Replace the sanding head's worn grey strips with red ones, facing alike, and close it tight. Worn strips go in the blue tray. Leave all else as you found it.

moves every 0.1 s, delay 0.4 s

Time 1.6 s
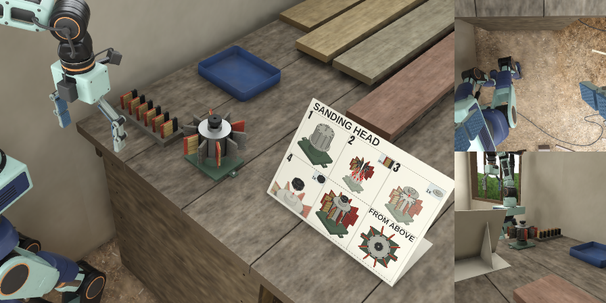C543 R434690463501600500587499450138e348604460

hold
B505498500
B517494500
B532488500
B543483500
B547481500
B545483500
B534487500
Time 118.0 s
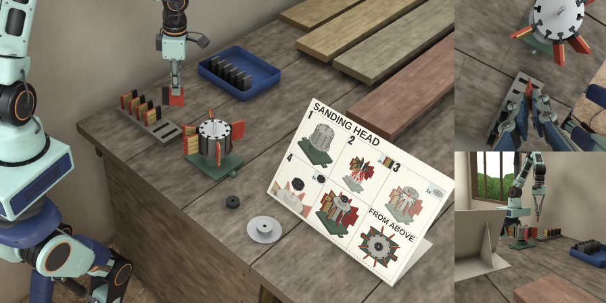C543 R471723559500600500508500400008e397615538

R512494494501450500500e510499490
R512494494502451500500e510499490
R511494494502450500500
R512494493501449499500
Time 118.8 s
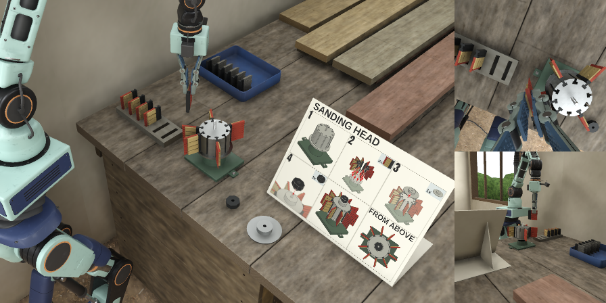C543 R481718554499600500600501502008e407613529

R502514499500489499500
R500509500500497499500
hold
hold
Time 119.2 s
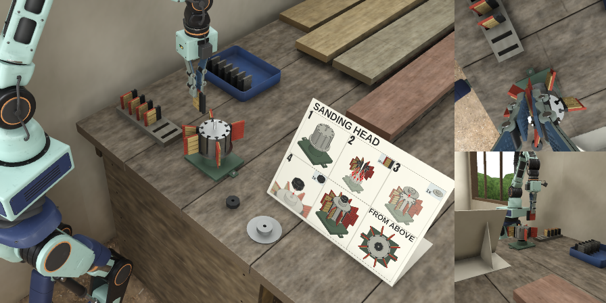C543 R486719551500600500577500564008e412614525

hold
R500505500500500501500
R500509500
R500511500
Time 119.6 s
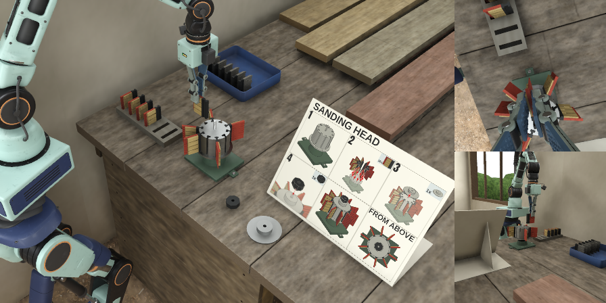C543 R487723551500600500570500572008e413615525

R500509500
R500508499
R500506500
R500504499
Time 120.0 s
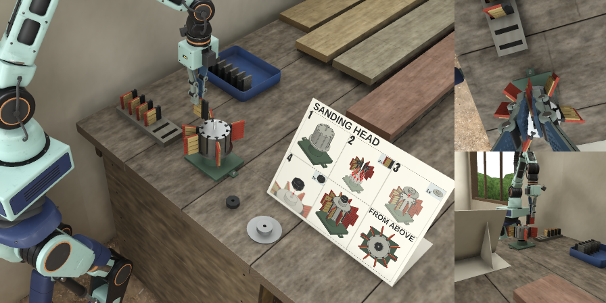C543 R487725551499600500570501572008e414615526

hold
hold
R500500500500500500500
hold
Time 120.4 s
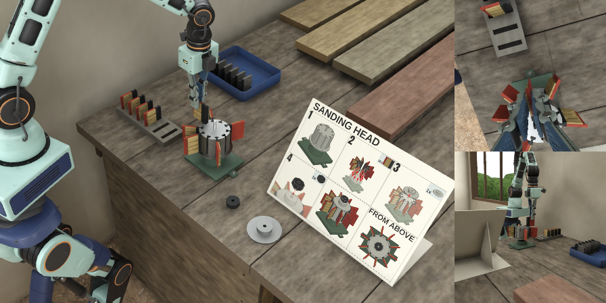C543 R487728551499600500570500572008e415616527

R501501500
R500506500
R500513499
R500521499e506507508
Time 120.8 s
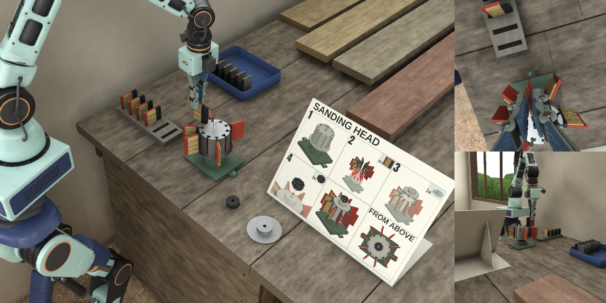C543 R487729551499600501570500572008e416616527

R501525500
R501524500
R501520499
R501514499
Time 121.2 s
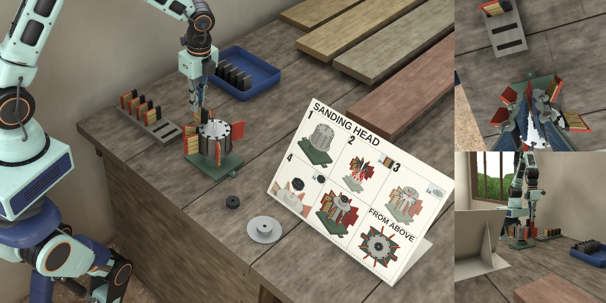C543 R486733551499600500570500572008e417617527

R501509499501500500514
hold
hold
hold
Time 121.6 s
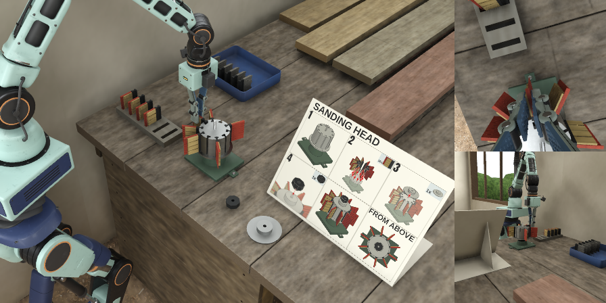C543 R486742551499600500569501572008e420621531

hold
hold
hold
hold
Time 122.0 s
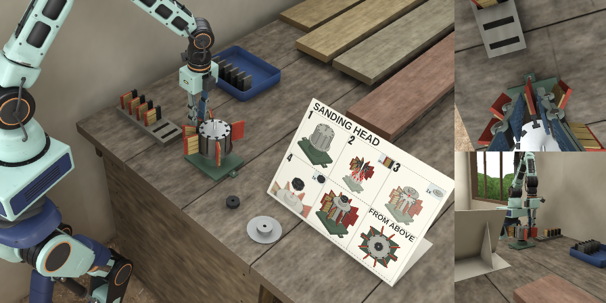C543 R487744551499600501569500572022e421622531

R500496500
R500491500
R500483500
R500477500500502500504
R497472503499512500500
R493472505499525500500
R489482507499537501500
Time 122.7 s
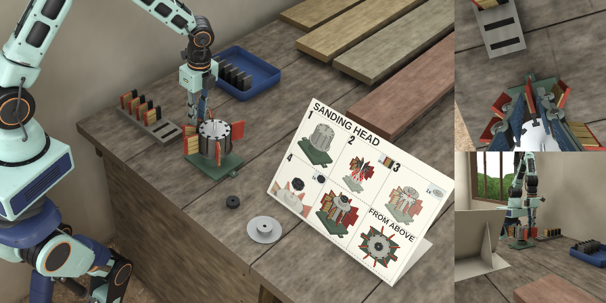C543 R487742551499600501569500572022e420621530

R486494508499546501500
R485502509498550501500e485500515
R485505510498551500500e485501516
R486506509499550500500e486501515
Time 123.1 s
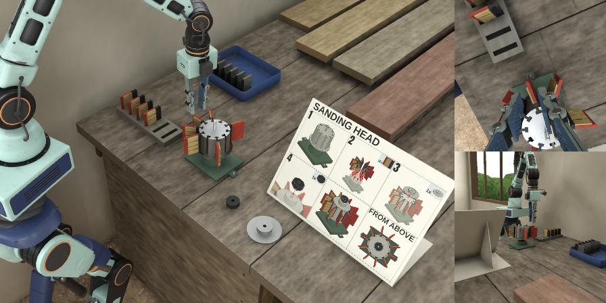C543 R485731552500600501582500558026e414617529

R486505508499551500500
R485505509499550501500
R485505509499550501500
R486506509499551500500
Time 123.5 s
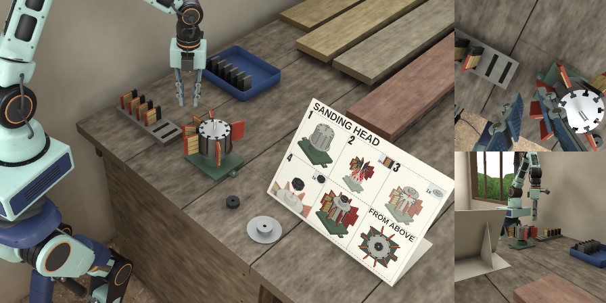C543 R479730556500600501599500490026e408616533

R486505509499551500500
R485505509499550501500e483507518
R485505509499551501500
R486505509499550500500
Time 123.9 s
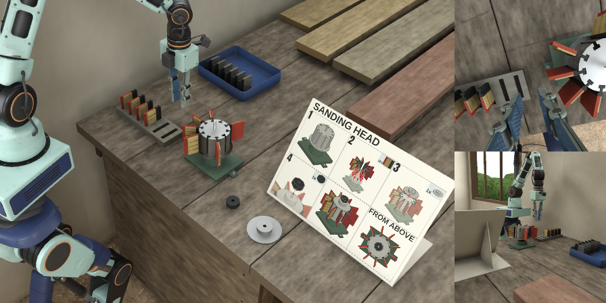C543 R473733559500600501566500425026e402616539

R486505508499550500500
R486505509499550500500e481511520
R485506509499550501500e480513521
R485506509499551500500
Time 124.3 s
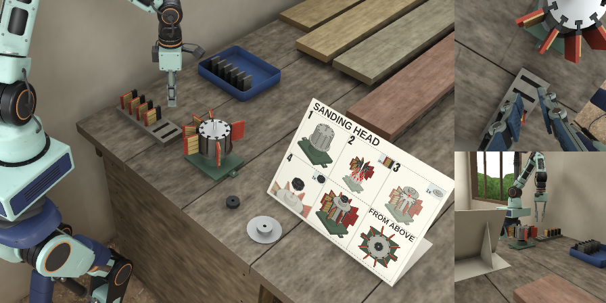C543 R466735564500600500496500400026e394619546

R486505509499551500500
R485505509499551500500
R485506509499551500500e479517519
R485506509500550500500e478519519
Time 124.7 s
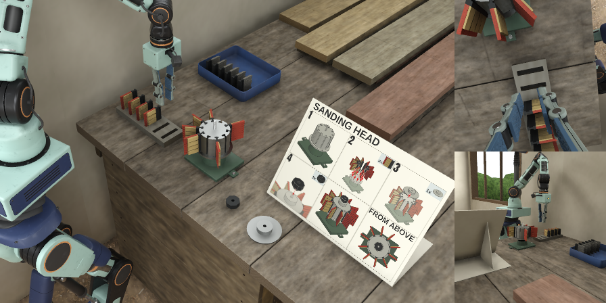C543 R460737567500600500428500430026e386623554

R486507509500550500500
R487511508499546500500
R489516506499539500500
R493518504500525500500
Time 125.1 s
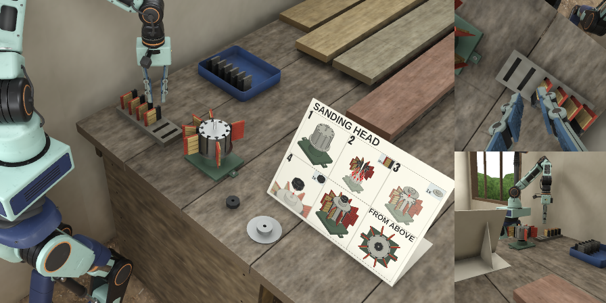C543 R454739571500600500400500499026e377629562

R497516501500511500500
R500510500
R500504500
hold
